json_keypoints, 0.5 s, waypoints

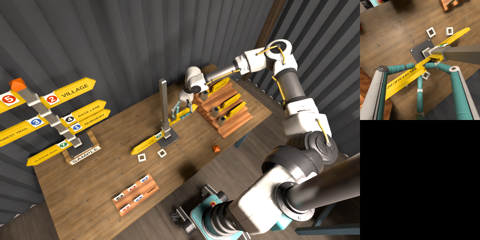R 588 -107 176, 1 30 -95, 86 48 16, 33, tips 0 -23 199, 20 12 200, -20 12 199. Base. Camera 102 274 1104, 41 -34 -84, -60 -80 3
{"arm": {"points": [586.9, -143.0, 290.1, 565.1, -119.9, 171.3, 611.2, -94.4, 179.8], "thumb": [0.0, -22.9, 199.1], "index": [20.1, 11.9, 199.6], "middle": [-19.8, 11.7, 199.2]}, "base": [0.0, 0.0, 0.000]}

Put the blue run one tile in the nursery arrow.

{"arm": {"points": [568.5, -131.4, 327.2, 547.0, -108.1, 208.5, 592.6, -82.9, 216.9], "thumb": [0.0, -21.9, 199.1], "index": [18.5, 10.9, 199.7], "middle": [-18.8, 11.2, 199.2]}, "base": [0.1, 0.2, 0.000]}
